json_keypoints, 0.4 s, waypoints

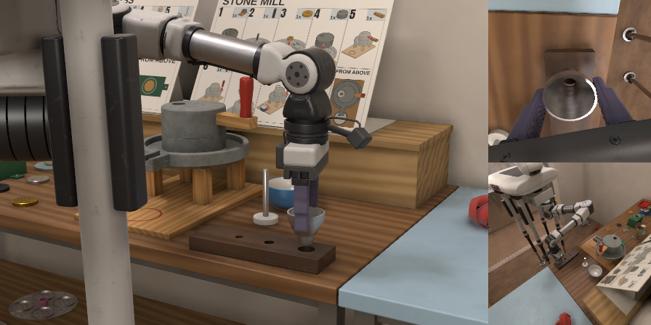R 536 -266 76, 0 0 -100, -100 -3 0, 56. Camera -526 -517 435, 92 30 -24, 31 -95 -1
{"arm": {"points": [536.2, -266.2, 196.2, 574.0, -264.9, 76.2, 498.4, -267.0, 76.2]}}

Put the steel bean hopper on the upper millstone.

{"arm": {"points": [575.0, -223.5, 262.9, 607.7, -222.3, 142.9, 542.0, -224.0, 143.0]}}
